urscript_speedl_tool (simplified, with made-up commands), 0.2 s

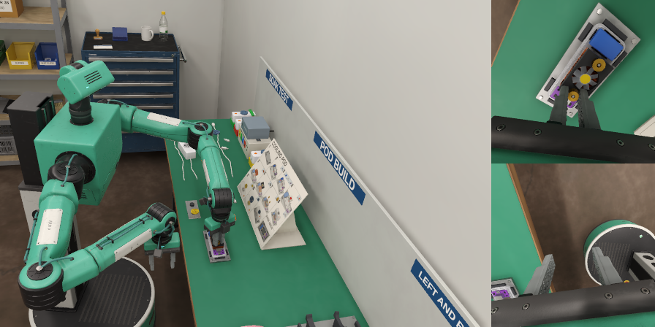R -178 1055 979, 1 100 0, -97 1 -23, 55. L 1 1115 1175, 0 100 0, 78 0 62, 15. Base. Camera 1167, 5 54 84, 100 -10 0

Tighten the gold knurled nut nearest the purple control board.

right: speedl(in_tool([0.000, 0.000, 0.000, 0.00, 0.00, 0.00]), a=5)
right: rq_move(127)
left: speedl(in_tool([-0.002, -0.001, -0.001, -0.03, 0.00, 0.04]), a=5)
left: rq_move(254)
set_base([0.000, 0.000, 0.00])
